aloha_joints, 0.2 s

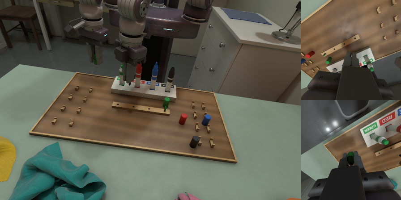R joints -1 17 30 112 0 21 -163, 375 -187 130, -1 0 -100, 28 96 0, 21. L joints -29 36 26 75 1 42 -7, 467 -40 135, 2 -2 -100, -59 -81 0, 6. Torso joints 717. Base. Camera 941 51 465, -75 -1 -66, -12 99 12
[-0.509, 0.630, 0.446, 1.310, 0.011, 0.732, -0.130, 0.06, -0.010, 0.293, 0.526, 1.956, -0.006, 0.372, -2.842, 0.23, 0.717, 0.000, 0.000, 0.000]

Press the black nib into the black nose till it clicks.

[-0.458, 0.432, 0.485, 1.487, 0.007, 0.730, -0.056, 0.00, -0.011, 0.292, 0.526, 1.956, -0.009, 0.371, -2.839, 0.00, 0.717, 0.000, 0.000, 0.000]
